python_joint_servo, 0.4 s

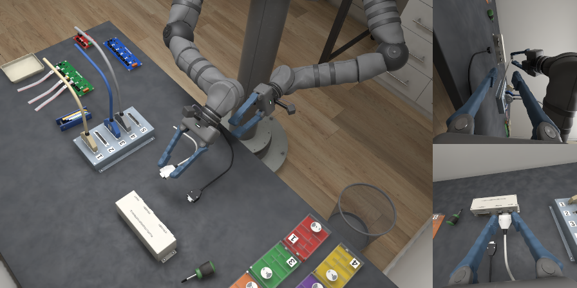R joints 50 12 -42 72 17 -101 -81, 777 -249 125, 67 -50 -55, -60 -80 1, 31. L joints 61 26 -105 103 -25 -60 17, 585 -78 98, 81 -57 -9, -11 -30 95, 36. Camera 1351 -134 1073, -58 0 -82, -11 99 8
right.servo_j([0.868, 0.209, -0.734, 1.255, 0.299, -1.765, -1.420])
right.gripper.move(0.031)
left.servo_j([1.062, 0.448, -1.826, 1.796, -0.444, -1.051, 0.304])
left.gripper.move(0.036)

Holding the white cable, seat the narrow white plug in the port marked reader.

right.servo_j([0.963, 0.164, -0.753, 1.134, 0.305, -1.700, -1.461])
right.gripper.move(0.000)
left.servo_j([1.003, 0.174, -1.807, 1.553, -0.401, -1.086, 0.285])
